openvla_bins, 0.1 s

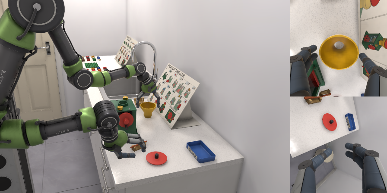R -31 208 929, 64 46 62, 72 -64 -27, 33, tips 0 -26 145, 12 24 146, -12 24 146. L 18 52 1479, -5 92 40, 100 3 5, 107, tips 0 63 146, 12 -62 147, -12 -62 147. Base. Camera 709, 3 -92 -39

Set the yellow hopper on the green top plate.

128 128 128 128 128 128 67 128 128 128 128 128 128 128 128 128 128 128 128 128 128 128 215 128 126 128 128 130 128 128 129 128 128 128 128
